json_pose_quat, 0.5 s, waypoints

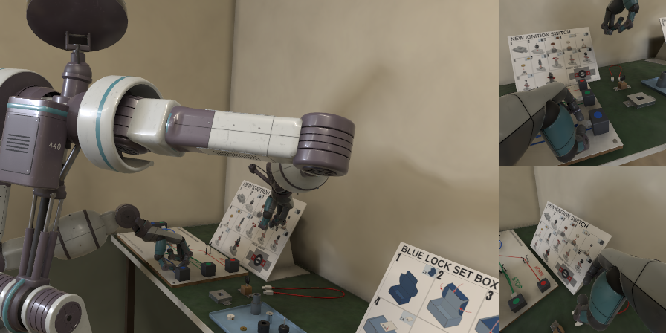R 497 -394 1008, -5 32 -95, 99 -12 -9, 11, tips 24 36 134, 26 80 135, 9 54 93. L 423 -107 831, -11 -43 -90, -86 49 -13, 0, tips 23 -43 133, 27 -72 136, 8 -56 79. Base. Camera -975 -980 1481, 90 41 -17, 42 -91 6
{"right": {"position": [0.497, -0.394, 1.008], "rotation": [0.138, -0.742, -0.650, -0.090], "gripper": 0.011, "thumb": [0.024, 0.036, 0.134], "index": [0.026, 0.080, 0.135], "middle": [0.009, 0.054, 0.093]}, "left": {"position": [0.423, -0.107, 0.831], "rotation": [0.158, 0.476, -0.850, 0.164], "gripper": 0.000, "thumb": [0.023, -0.043, 0.133], "index": [0.027, -0.072, 0.136], "middle": [0.008, -0.056, 0.079]}, "base": [0.000, 0.000, 0.000]}

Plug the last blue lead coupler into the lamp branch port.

{"right": {"position": [0.496, -0.395, 1.008], "gripper": 0.012, "index": [0.026, 0.081, 0.135], "middle": [0.008, 0.054, 0.093]}, "left": {"position": [0.420, -0.110, 0.829], "rotation": [0.210, 0.497, -0.840, 0.061], "thumb": [0.029, -0.061, 0.124], "index": [0.031, -0.052, 0.125]}}
